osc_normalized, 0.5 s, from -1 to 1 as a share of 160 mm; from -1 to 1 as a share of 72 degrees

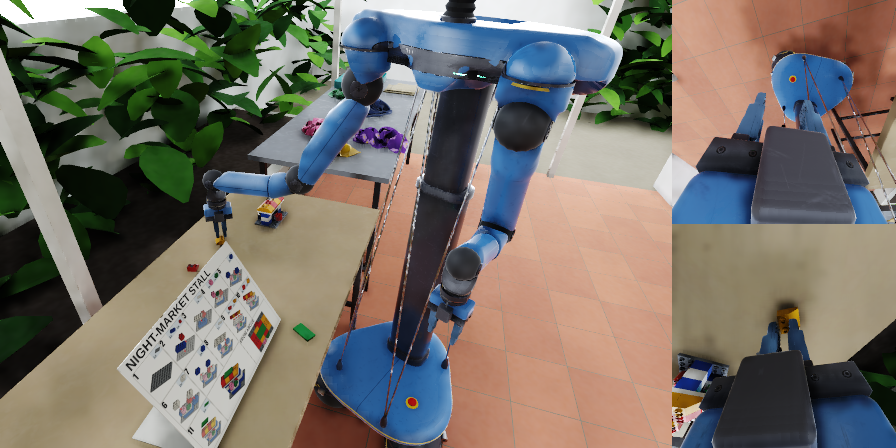R 304 -655 41, 0 0 -100, 86 -51 0, 16. L 260 230 146, 0 0 -100, 0 -100 0, 50. Base. Camera 967 424 898, -65 -52 -55, -65 76 5

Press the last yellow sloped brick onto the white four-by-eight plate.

[-0.003, 0.002, -0.060, 0.000, 0.000, 0.000, 0.67, 0.000, 0.000, 0.000, 0.000, 0.000, 0.000, -0.06, 0.000, 0.000, 0.000]
